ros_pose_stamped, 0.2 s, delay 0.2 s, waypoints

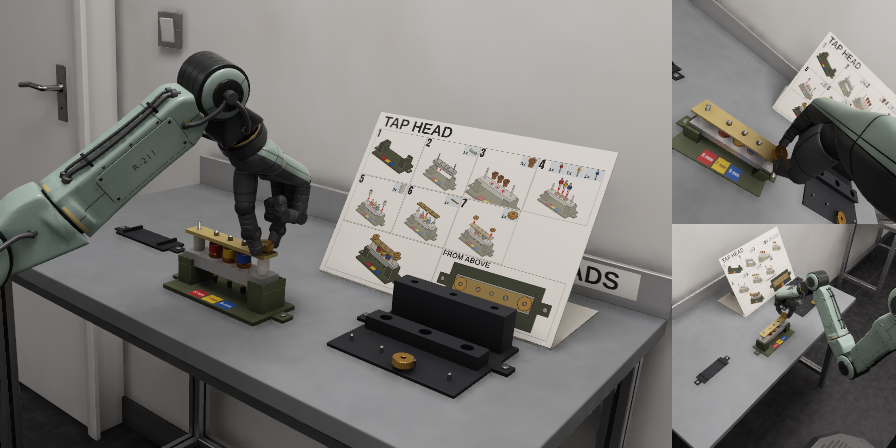R 592 -81 114, 0 1 -100, 99 11 0, 10, tips 17 36 149, 22 77 150, 8 54 84, -14 49 75. Camera -70 -858 453, 69 66 -29, 71 -71 6
pose: {position: {x: 0.5917, y: -0.0813, z: 0.1135}, orientation: {x: -0.665, y: -0.747, z: -0.003, w: 0.002}}
gripper: {position: 0.0102}
thumb: {thumb_x: 0.0166, thumb_y: 0.0361, thumb_z: 0.1486}
index: {index_x: 0.0216, index_y: 0.0770, index_z: 0.1502}
middle: {middle_x: 0.0081, middle_y: 0.0538, middle_z: 0.0841}
ring: {ring_x: -0.0142, ring_y: 0.0493, ring_z: 0.0749}

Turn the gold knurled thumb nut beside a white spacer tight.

pose: {position: {x: 0.5912, y: -0.0807, z: 0.1134}, orientation: {x: -0.669, y: -0.743, z: -0.003, w: 0.002}}
gripper: {position: 0.0148}
thumb: {thumb_x: 0.0186, thumb_y: 0.0321, thumb_z: 0.1486}
index: {index_x: 0.0206, index_y: 0.0820, index_z: 0.1502}
middle: {middle_x: 0.0081, middle_y: 0.0538, middle_z: 0.0834}
ring: {ring_x: -0.0142, ring_y: 0.0493, ring_z: 0.0750}
